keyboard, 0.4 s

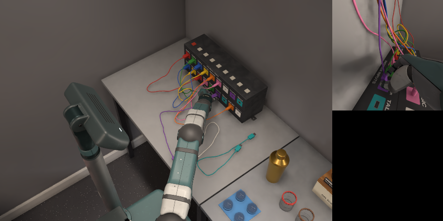R 162 1444 1226, 66 62 43, -54 -1 84, 6, tips 16 33 124, 15 63 125, 7 45 63. Base. Camera 1497, -5 78 62, 100 6 0

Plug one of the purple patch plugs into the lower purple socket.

> d1 x6 thumb 0 6 -2 index 1 -5 -1
